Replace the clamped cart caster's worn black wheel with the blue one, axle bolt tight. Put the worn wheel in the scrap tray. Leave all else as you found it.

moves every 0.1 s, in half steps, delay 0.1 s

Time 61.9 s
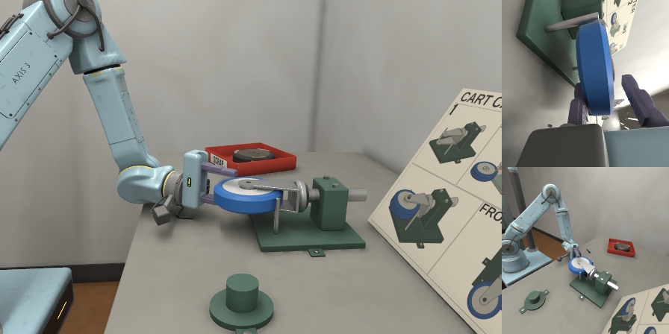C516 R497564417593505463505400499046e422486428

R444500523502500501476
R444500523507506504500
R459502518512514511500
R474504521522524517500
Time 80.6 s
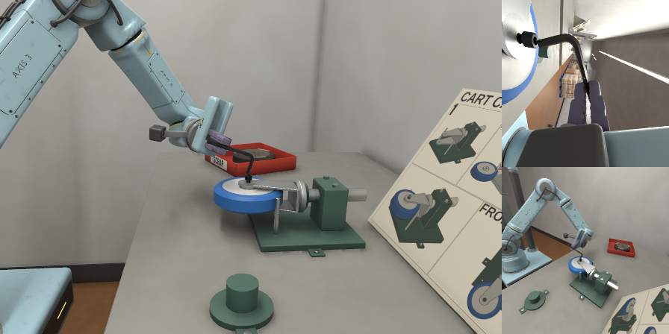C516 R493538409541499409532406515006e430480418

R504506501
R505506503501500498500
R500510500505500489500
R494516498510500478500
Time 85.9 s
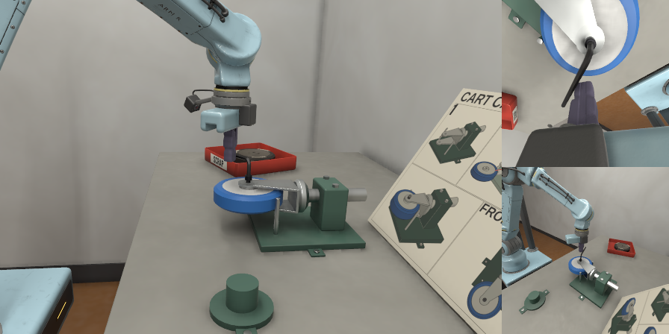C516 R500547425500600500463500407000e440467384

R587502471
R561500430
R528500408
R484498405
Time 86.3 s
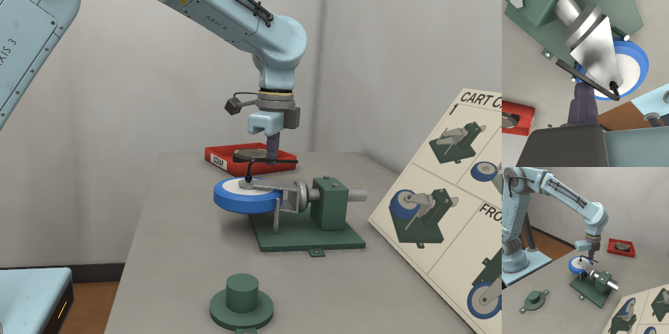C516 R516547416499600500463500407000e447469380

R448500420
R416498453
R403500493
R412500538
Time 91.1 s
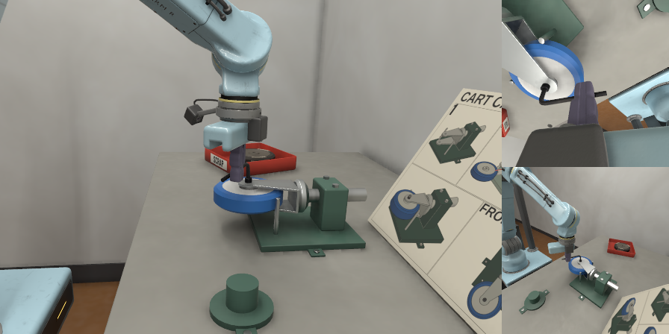C516 R497548399500600500463500407000e431460369

R469500525
R476500525
R479500524
R483500518
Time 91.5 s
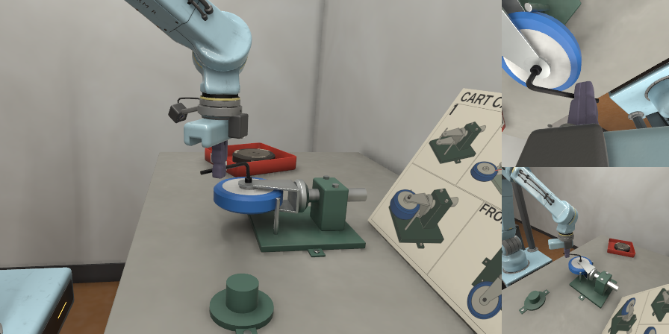C516 R491548403501600500463500407000e427459370

hold
hold
hold
R487502516
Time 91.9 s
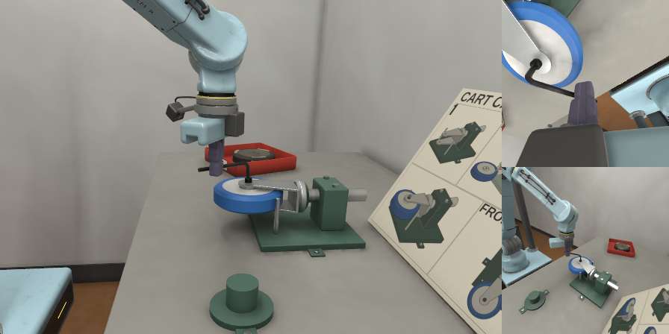C516 R490548404501600500463500407000e427459370

R484502523
R483502529
R483502529
R484502523
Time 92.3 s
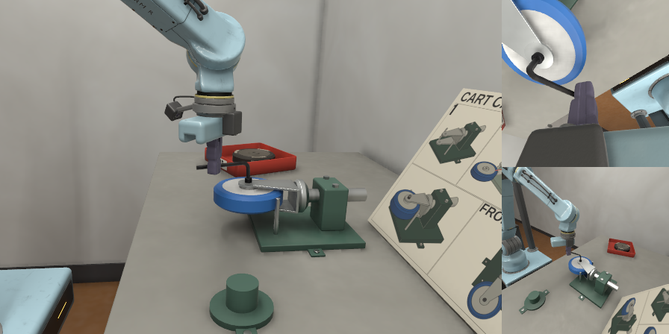C516 R489548407501600499462500407000e427459371

hold
hold
hold
R486502522
R485502526
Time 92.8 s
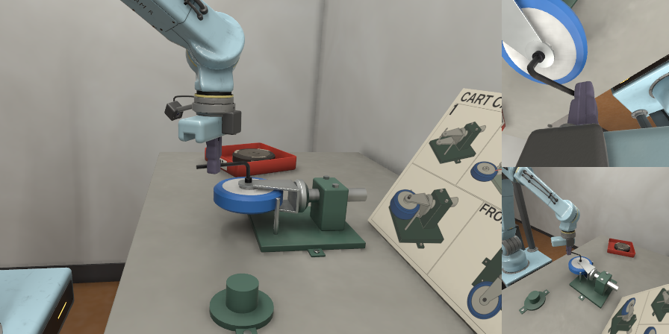C516 R489548407501600499462499407000e427459371

hold
hold
hold
R487504520
R488504514
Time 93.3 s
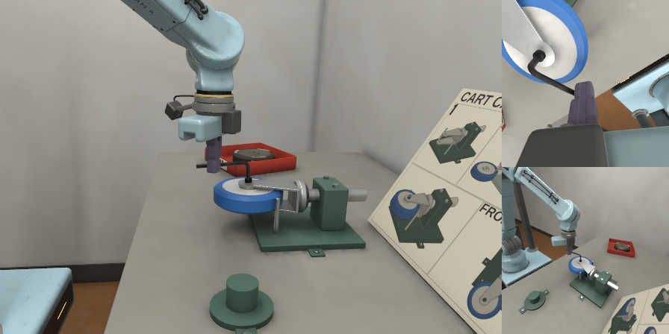C516 R489548408501600499462499408000e427459371

R494504506
R497502498
R500496493
R501488491
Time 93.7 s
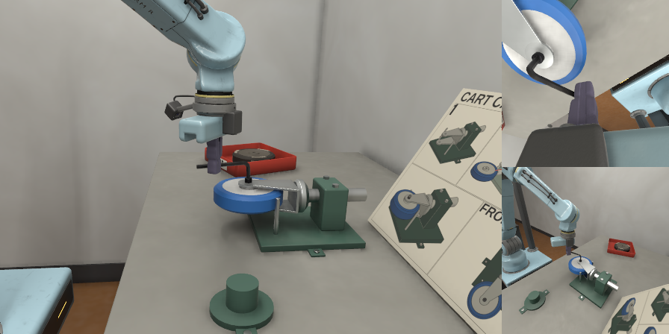C516 R489548406501600499463500407000e427459371

R502474494497494501500
R502466497492490502522
R501470503480480501500
R499480509468470501500
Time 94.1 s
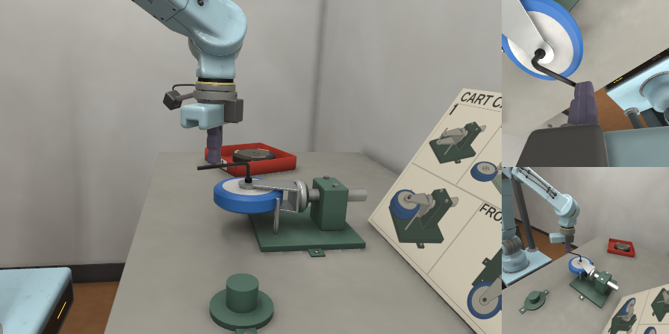C516 R489542405500600495468495405000e425458370

R497492515457464500500
R497500519445462499500
R496506521433464499500
R496512521426466496500
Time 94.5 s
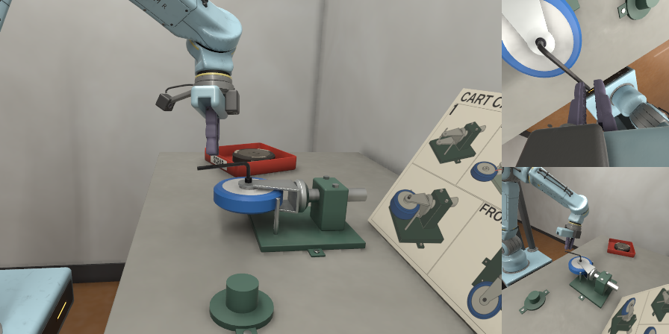C516 R488541408505592461494461408018e429461377

R494516520420470494500
R494518520416474492500
R496520517416478490500
R497522512420480487500
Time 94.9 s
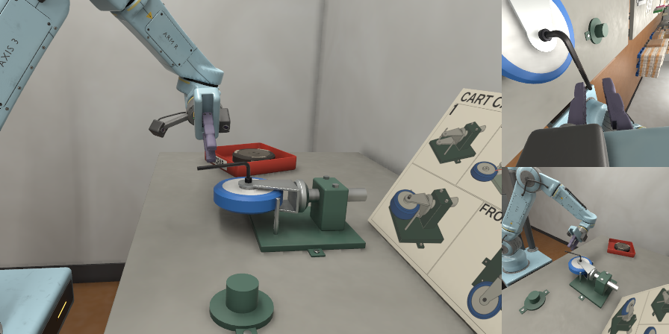C516 R487544413522554419507416446022e435470397

R499520509430482487500
R502516501441484487500
R503510495459488489500
R502504494476492493500
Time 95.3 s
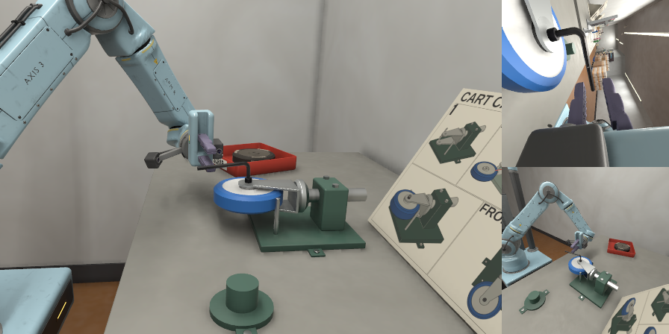C516 R487548414536508407502400492022e435482418

R502502494
hold
R500500500500500500500
hold
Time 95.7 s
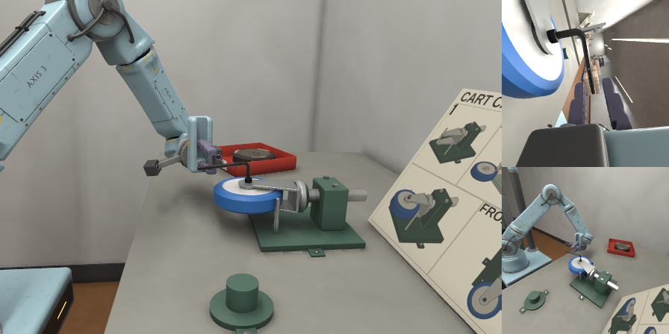C516 R488548413538500407500400500022e434485422

R501500498
R504498491501502496500
R505498482503502492500
R509498475503502492500
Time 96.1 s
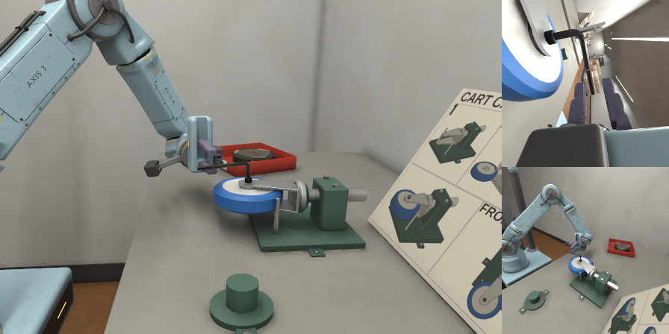C516 R488548411537500407497400499022e434485421

R511496473e515492481
R508494481
R503494492
hold
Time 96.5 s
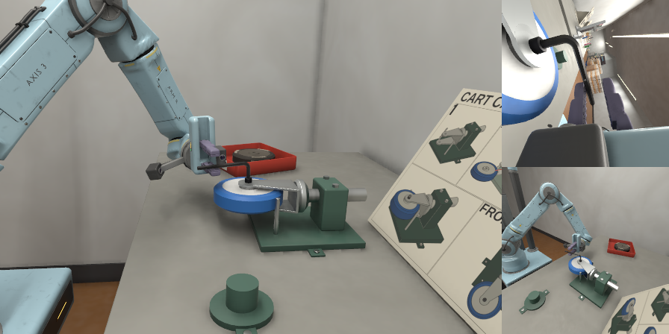C516 R490547407537500407495400498022e436483419

hold
R500500500500500500478
hold
hold
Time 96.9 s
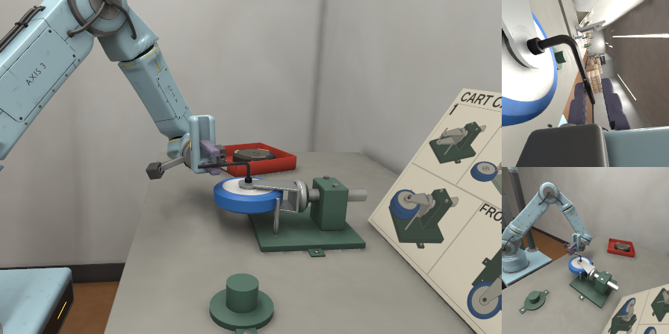C516 R490546407537500407495400498017e436483418

hold
R500500500
hold
hold
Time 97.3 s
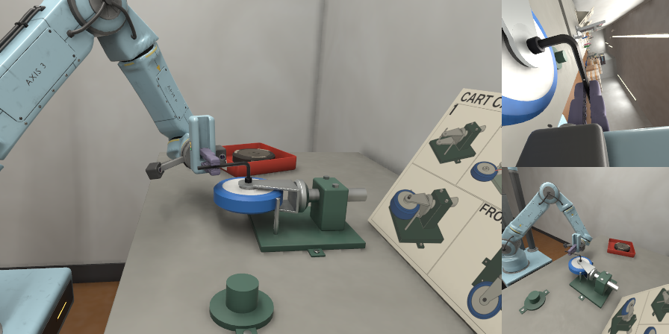C516 R490546407537500407496400499006e436483418

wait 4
R502498501
hold
hold
hold
R503492502499498502500
R503484502498498506500
R503482502
R502484501499498502500
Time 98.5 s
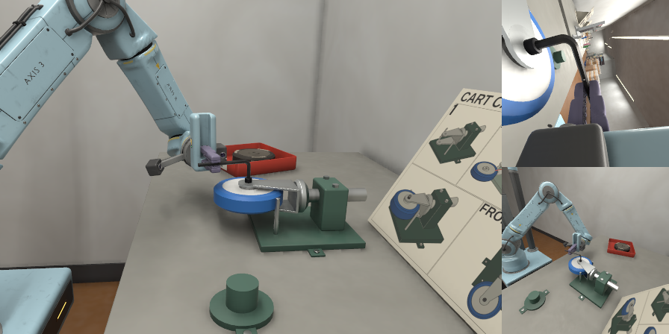C516 R490545407537500407498400499006e435482418

R500490500
R500496500
hold
hold
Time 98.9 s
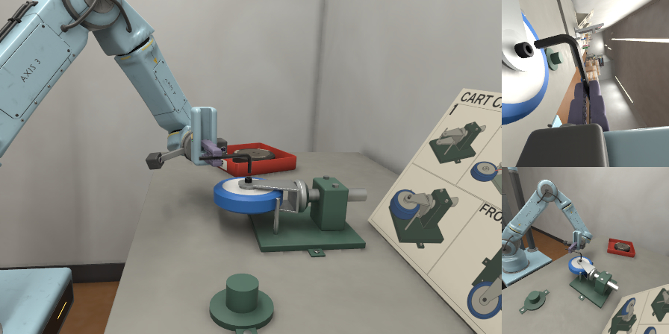C516 R490543407538500407499400500006e434481417

R497500505505506496500
R492502509510512492500
R487502516520522484500
R480504523530532477500
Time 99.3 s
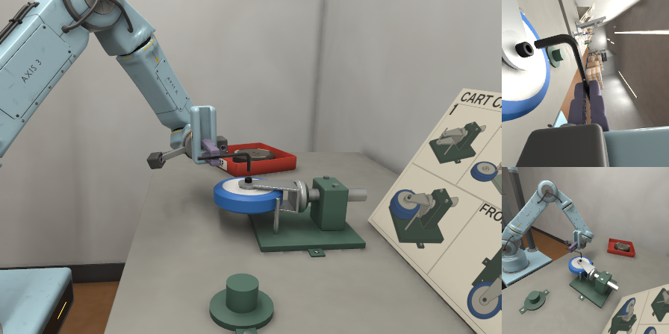C516 R489543409532503405495400495006e435482417

R474506528539542471500
R472510532547548466500
R471514536552554462500
R469520539553558461500
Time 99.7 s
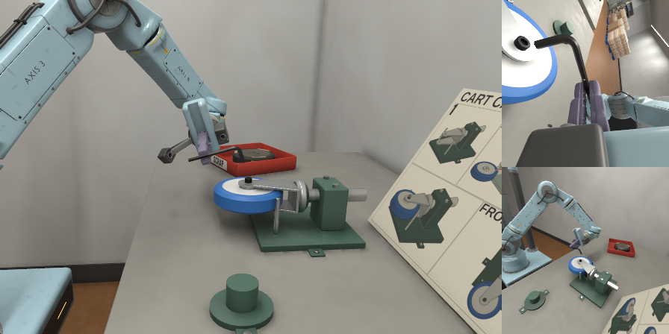C516 R484545415505529404467410471006e437482416

R471526541552558462500
R475528538552554462500
R478534541553554461500
R478536541553556461500
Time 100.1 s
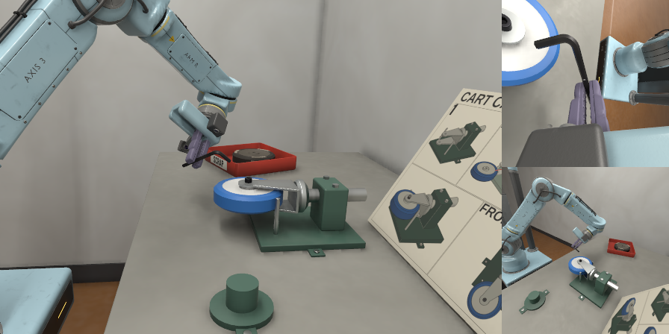C516 R478550424483564425430438463006e442479409

R481540540550554464500
R482542538549550466500
R484546538548548464500
R488548533545546468500
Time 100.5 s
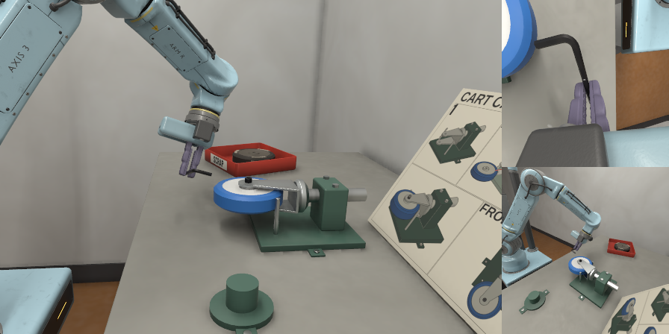C516 R473560434483592466405476482006e438471398

R491548528542544470500
R494548523538538472500
R496546517532530478500
R499542509524520485500
